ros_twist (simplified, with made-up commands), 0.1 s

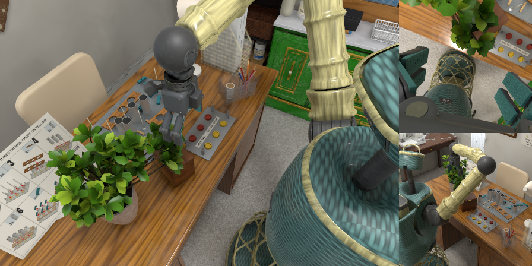R 481 -43 417, 0 1 -100, -8 -100 -1, 112. Base. Camera 296 335 942, 21 -56 -80, -95 -32 -3

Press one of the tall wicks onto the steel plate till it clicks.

twist: {linear: {x: 0.100, y: -0.221, z: -0.002}, angular: {x: 0.01, y: 0.00, z: -0.13}}
gripper: {position: 0.112}
cmd_vel: {linear: {x: 0.000, y: 0.000}, angular: {z: 0.00}}
